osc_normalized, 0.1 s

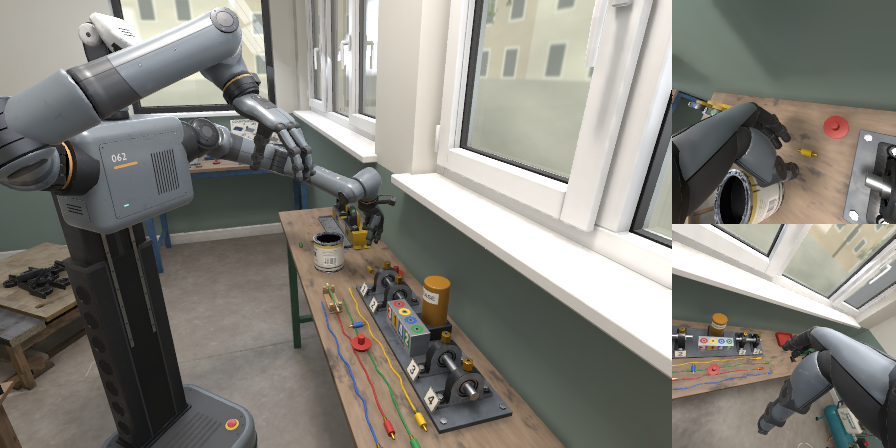R 543 -28 480, 0 0 -100, 100 0 0, 96, tips 17 -13 122, 29 106 123, 6 107 125, -18 107 121. L 541 463 125, -7 -24 -97, 5 -97 23, 33, tips 17 -22 124, 26 -72 125, 6 -71 125, -13 -40 67. Base. Camera 953 -611 651, -42 83 -38, 89 45 -1

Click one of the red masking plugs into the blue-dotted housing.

[0.000, 0.000, 0.000, 0.000, 0.000, 0.000, -1.00, 0.000, 0.000, 0.000, 0.000, 0.000, 0.000, 0.000, 0.000, 0.000, 0.000, 0.000, 0.000, 0.109, 0.006, -0.072, 0.097, -0.023, 0.043, 0.30, 0.000, 0.000, 0.000, 0.000, 0.000, 0.000, 0.000, 0.000, 0.000, 0.000, 0.000, 0.000, 0.001, 0.000, -0.002]
